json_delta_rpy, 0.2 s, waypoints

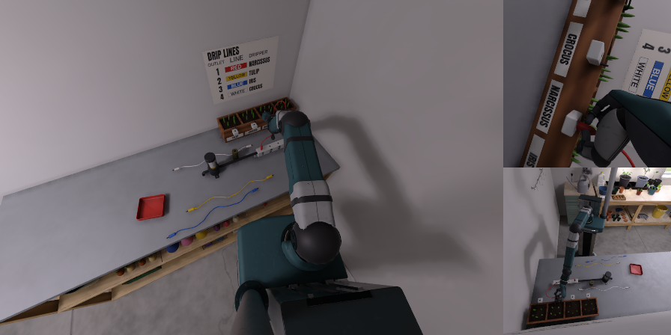R 852 -63 978, 64 -60 -48, 69 73 0, 5, tips 15 33 107, 18 59 110, 7 46 62. Base. Camera 8 166 1742, 52 -6 -85, -10 -99 0

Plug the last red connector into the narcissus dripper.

{"arm": {"position": {"x": 0.8, "y": -2.1, "z": -0.1}, "rotation": {"roll": -0.1, "pitch": 0.0, "yaw": -0.1}, "grip": 0.19, "thumb": {"thumb_x": 1.0, "thumb_y": -10.0, "thumb_z": 0.0}, "index": {"index_x": -1.0, "index_y": 10.0, "index_z": -2.0}, "middle": {"middle_x": 0.0, "middle_y": -2.0, "middle_z": 7.0}}}
